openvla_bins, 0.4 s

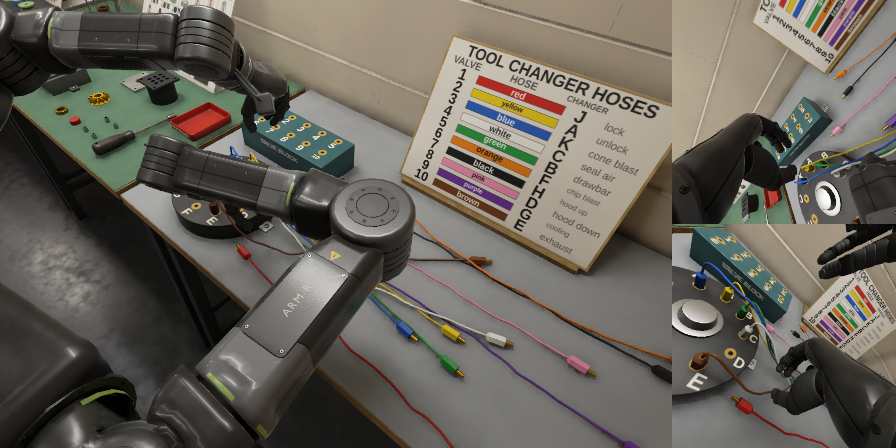R -146 -11 775, 11 69 71, 71 -55 43, 24, tips 15 27 124, 24 66 126, 6 66 125, -10 40 66, -21 39 60. L -132 -183 749, -25 46 85, -70 52 -49, 26, tips 15 -26 124, 24 -67 125, 6 -67 125, -10 -40 66, -21 -39 59. Base. Camera 645, 0 -68 -73

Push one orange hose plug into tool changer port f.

109 150 135 133 125 149 65 128 128 128 128 128 128 128 128 128 128 128 128 128 128 128 128 128 128 128 128 128 68 128 128 128 128 128 128 128 128 128 128 128 128 128 128 128 128 128 128
